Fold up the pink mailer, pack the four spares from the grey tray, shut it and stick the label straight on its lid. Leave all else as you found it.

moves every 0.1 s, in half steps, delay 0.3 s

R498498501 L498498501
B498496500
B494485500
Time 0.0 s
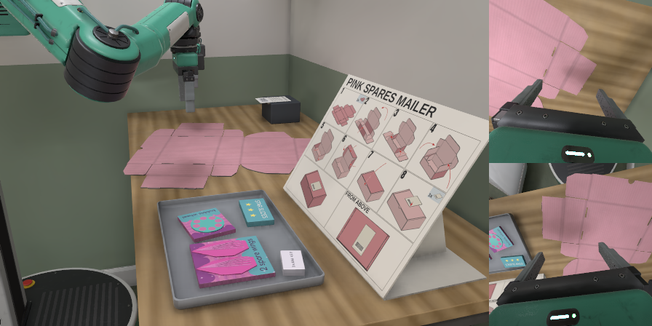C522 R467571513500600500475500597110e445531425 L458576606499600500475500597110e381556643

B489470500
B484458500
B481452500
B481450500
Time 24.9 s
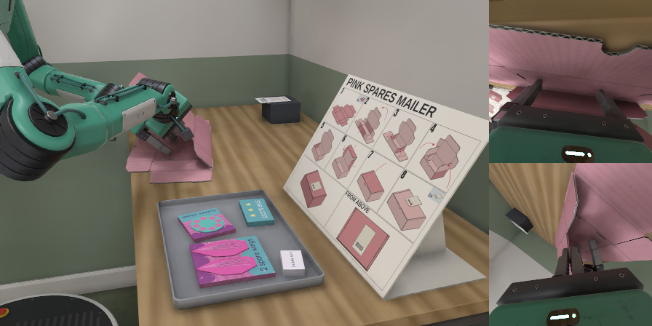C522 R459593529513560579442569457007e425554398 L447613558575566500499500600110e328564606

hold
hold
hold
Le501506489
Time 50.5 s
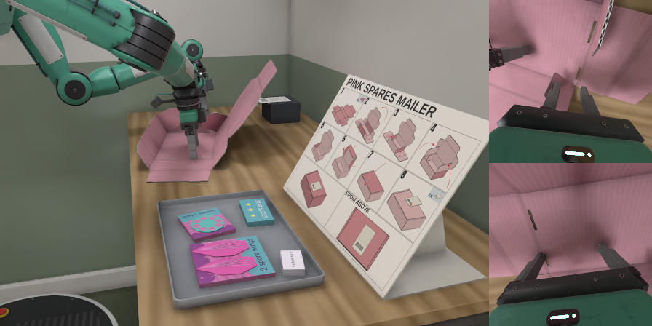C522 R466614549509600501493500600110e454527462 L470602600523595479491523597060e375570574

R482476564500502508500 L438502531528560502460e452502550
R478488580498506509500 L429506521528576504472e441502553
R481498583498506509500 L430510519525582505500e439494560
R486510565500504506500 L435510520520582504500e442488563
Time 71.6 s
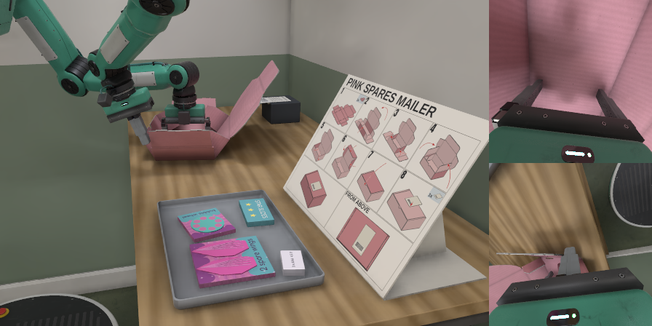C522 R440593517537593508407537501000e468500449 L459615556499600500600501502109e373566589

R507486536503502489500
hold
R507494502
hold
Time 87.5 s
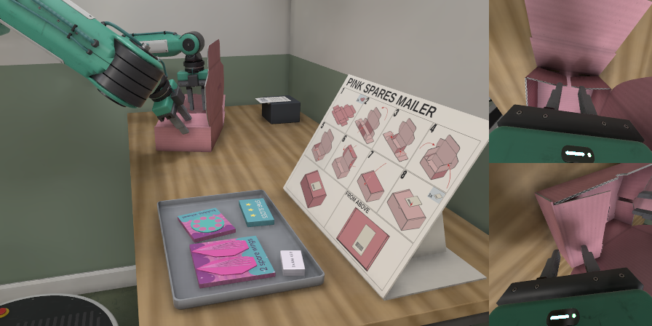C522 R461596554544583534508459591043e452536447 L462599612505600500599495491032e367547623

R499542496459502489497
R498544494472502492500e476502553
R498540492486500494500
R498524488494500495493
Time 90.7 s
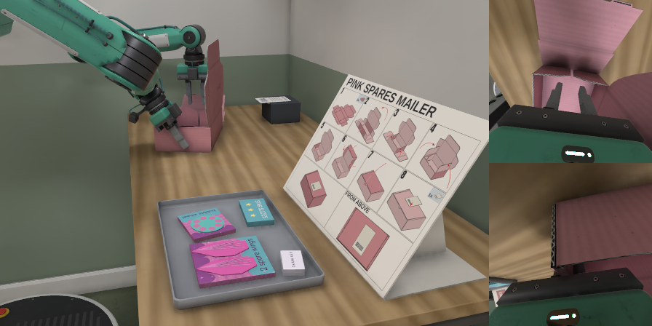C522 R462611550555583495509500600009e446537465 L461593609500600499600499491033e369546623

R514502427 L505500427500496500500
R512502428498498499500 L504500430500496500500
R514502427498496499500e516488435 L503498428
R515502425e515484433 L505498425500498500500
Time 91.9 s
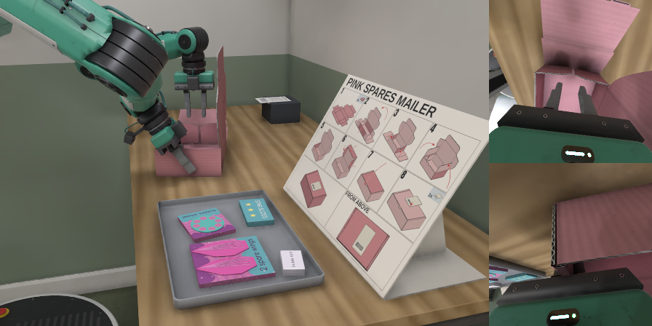C522 R471610502555584500501500600009e456528418 L466592561500600500600500500033e384556600

R508502458 L502498460
hold
hold
L499500502
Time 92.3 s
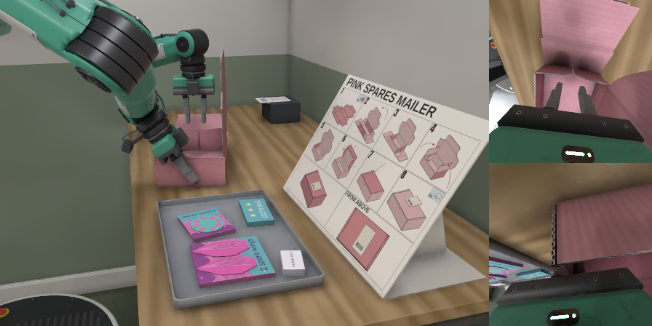C522 R474610488555584501499500600009e455524405 L467592547499600500600500502033e388558592

L492498502498494499485
R499506502 L459490510488462495500
R499508502501500496500 L423484523479426494488e401548503
L412486533475412493500e379554493
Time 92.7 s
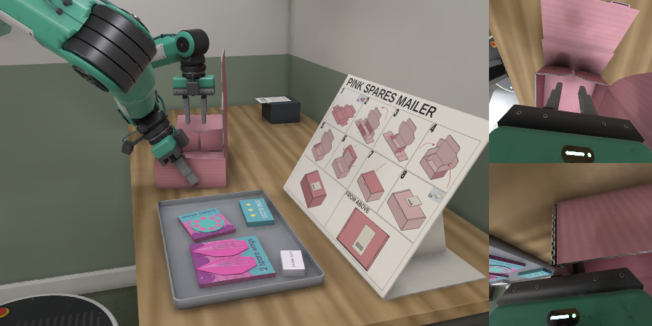C522 R474610488555584501499500600009e455524405 L467592548500600500600500503030e388558592

R499510502 L420492539473410493495e378548484
L432508545468412505500e388538475
L445522552463418515500e406530466
L459538558456422520500
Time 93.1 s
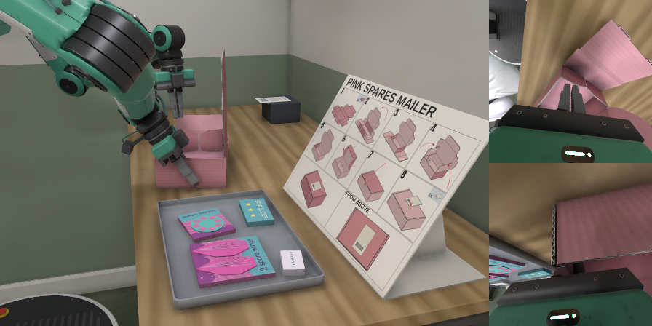C522 R474610488555584501499500600009e455524405 L449589554511598484579501561000e362569591

L471550565452426523500
L486554565451432525500
L503550560455442524500
L533544548461470518500
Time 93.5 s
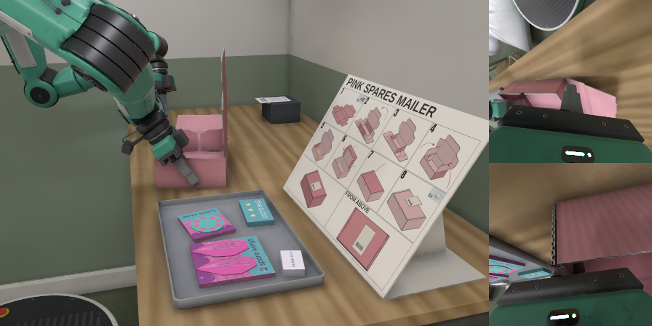C522 R474610488555584501499500600009e455524405 L440597567514591460528535589000e344574583

L561538538470496511500
L580524524483504507500
L587508511493502504500e597478511
R499510502500494494500 L574490497500500500500e577480500
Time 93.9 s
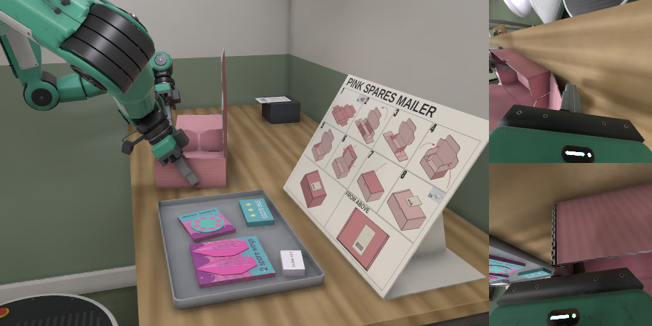C522 R474610488555584501499500600009e455524405 L445606577515578439499561579000e347575580

L552478486e551486495
L527466479503498497500
L511460474503498497500
L508458470
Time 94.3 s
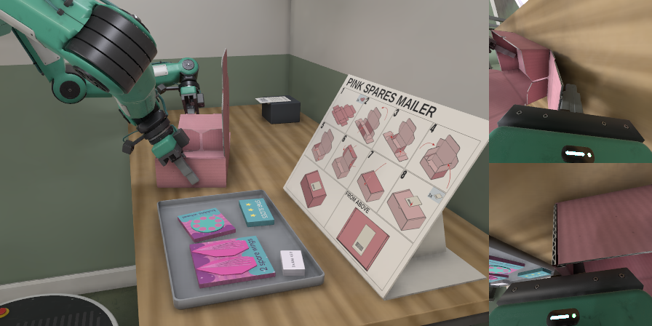C522 R474610489555584500500500600009e455524406 L463606578512575435498566575000e369569583

L509460468501498498500
L510464464
L508468464501498498500
L506478479
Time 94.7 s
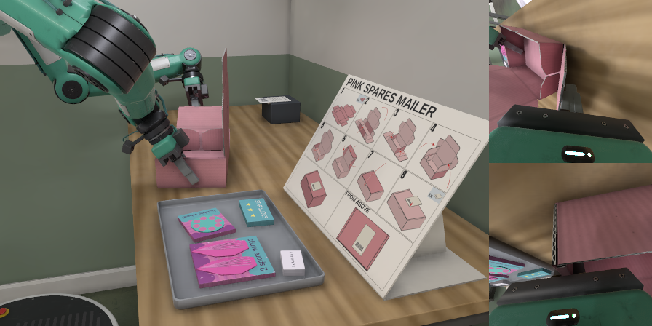C522 R474610489555584501500499600009e455524406 L466598572514576436499565576000e370570580

hold
L499498498
hold
hold
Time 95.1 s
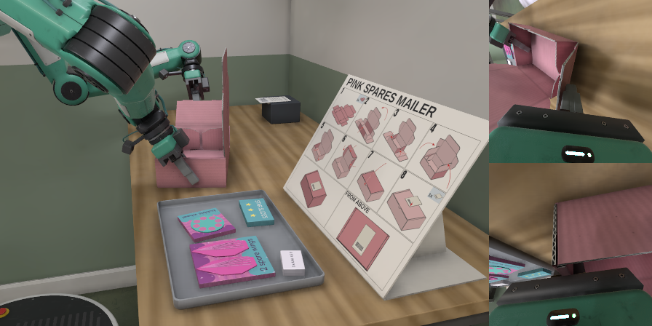C522 R474610489555583501500499600009e455524405 L467593568515576437499564577000e371570577

L512494486499500498516
L524490474499500496535
L526490467499500496500
L521494465498498494521
L512500463498496492500
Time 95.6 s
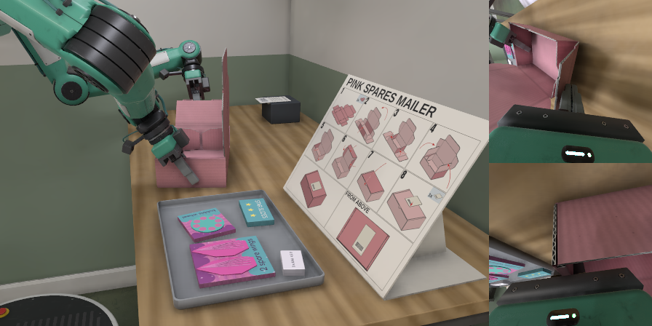C522 R474610489555583501500499600009e455524405 L469593566516576437499564577022e373570576

L504506459498494492496
L502508458499490490500
L502510458501490489493
L500510458503490489500
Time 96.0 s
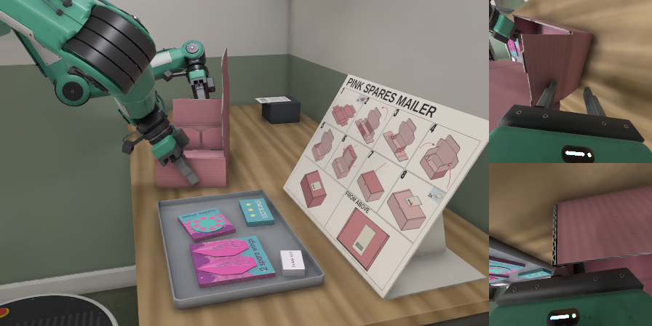C522 R474610488555583501500499600009e455525406 L473593558521574436501565576054e373571571

R498510501 L499510463509490487500
L500512471524492489500
L499512484539494490500e480506483
L497512490545496491500e481504487
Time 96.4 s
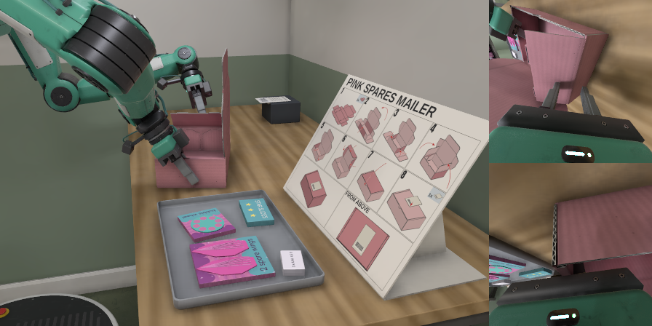C522 R474610488555583500500500600009e455525406 L473594550532573439500564577042e366574564

L497514490545496491500
L498520492545496489500
L498526492542498487500
L498536494538498487500
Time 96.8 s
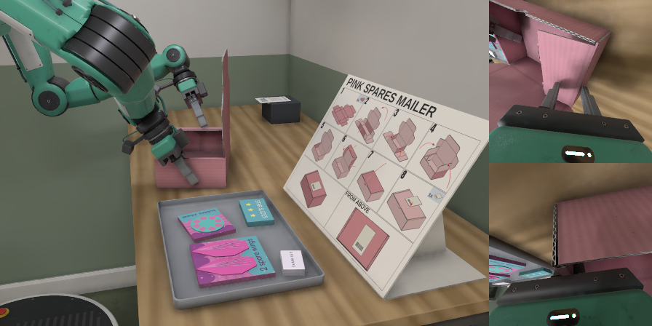C522 R474610488555583500500500600009e455524406 L473596547541584464501539592043e361575561

L499542496533498486497
L498548499522500489500
L496550501511500495491
L497534505506500498500
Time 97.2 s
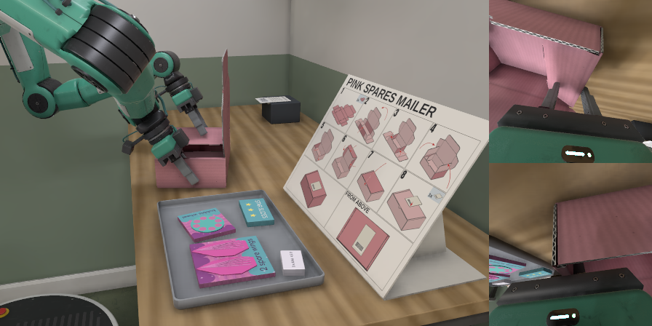C522 R474610488555583500500500600009e455524406 L474601546551586492501509600043e355577560

L497522505500500500490
L498510509498500501500
L497506505501500502490
L498500507501500502490
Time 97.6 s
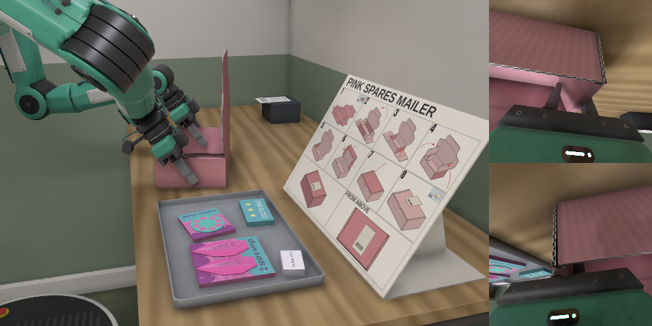C522 R474610488555583500500500600009e455524406 L473607547555584500501499600035e353577560

L498498507500500500490
L499500504502500499490
L499500502504500501490
L499500502504500501490
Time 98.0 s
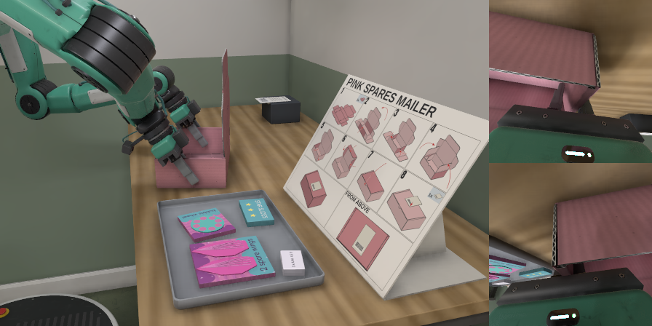C522 R474610488555583500500500600009e455524406 L473608549555584498501502600023e352577561

L499502502504500501490
hold
hold
hold
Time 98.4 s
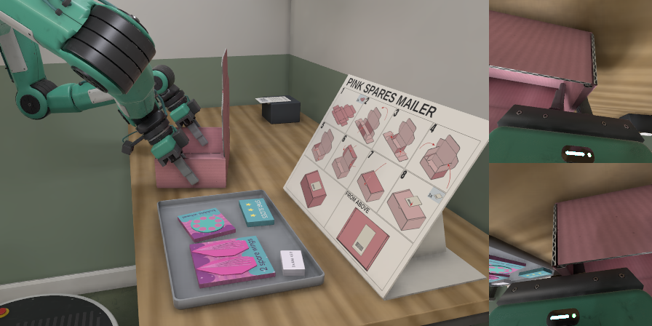C522 R474610488555583500500500600009e455524406 L473608549555584498501502600020e352577562

hold
hold
hold
L501498502
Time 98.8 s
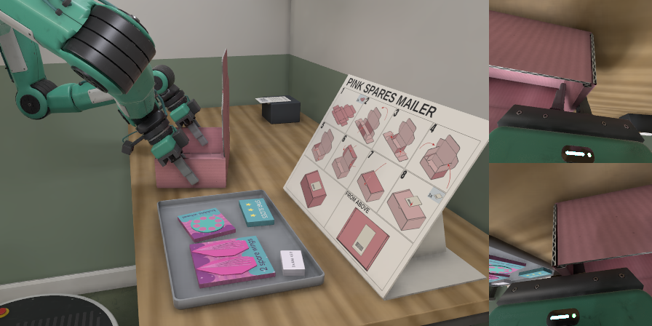C522 R474610488555583500500500600009e455524406 L473608549555584499501501600019e352577562

L499496502502500501490
L499492504
L499492504
L501494502502500499493
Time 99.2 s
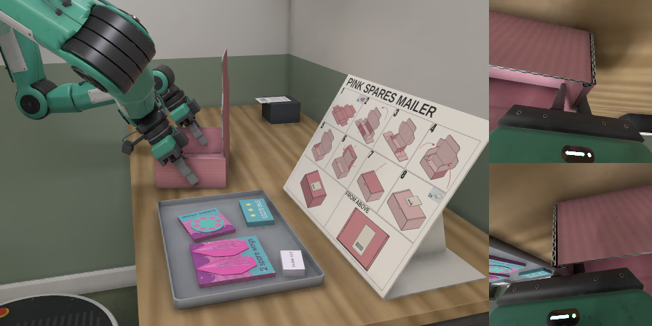C522 R474610488555583500500500600009e455524406 L473607549554584499501501600018e353577562

L500498500502500499493
L499498498501500498495
L499498498499500498495
L501498498500502500495
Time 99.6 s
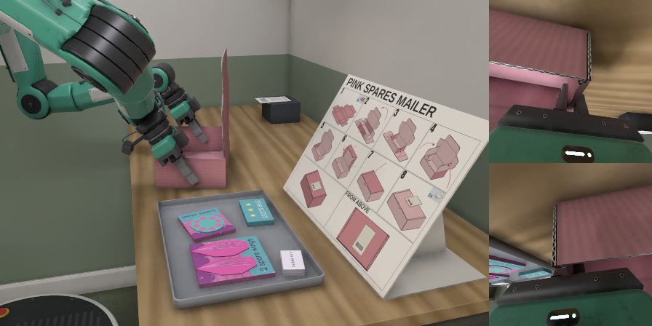C522 R474610488555583500500500600009e455524406 L473606550554584499500500600010e353577562

hold
hold
L499506496499500496507
L498514494498500492500
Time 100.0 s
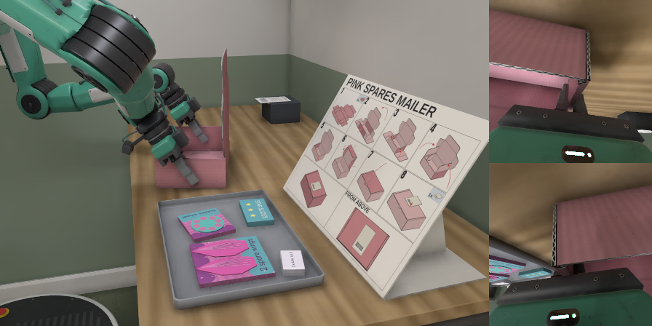C522 R474610488555583500500500600009e455524406 L473606550554584500501499600009e353577562

L500518492499500490500
L497524490500500492500
L497528490500500494500
L497532490499500496500
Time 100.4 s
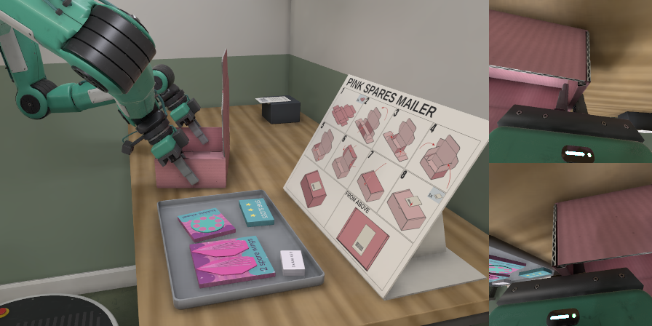C522 R474610488555583500500500600009e455524406 L474608550557582500501500600009e351577562

L497534489499500496500
L497538490
L497538490
hold
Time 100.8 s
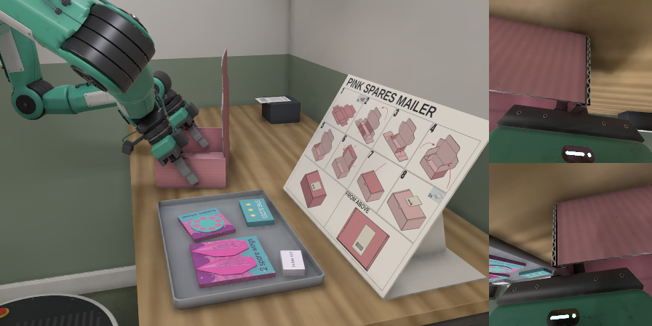C522 R474610488555583500500500600009e455524406 L474610550560580500500500600010e350577562

hold
hold
hold
R499500502499496498512 L497526490499500496510
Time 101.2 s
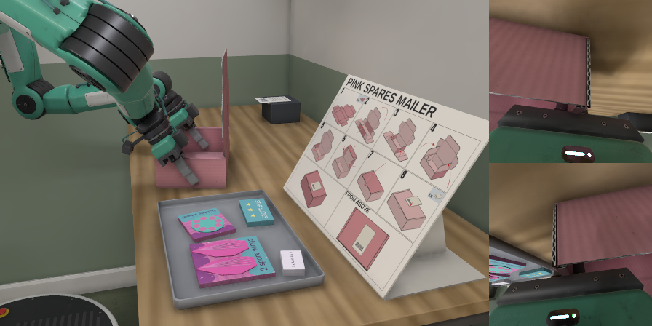C522 R474610488555583500500500600009e455524406 L474610550559581500500500600009e350577562

R498488501500496500524 L498518492500500500514
R494462502501498504500 L500506494500500500500
R489436499501500510503e514462483 L501492498500500500509
R483418491499500519500e515448473 L499472502501498502500
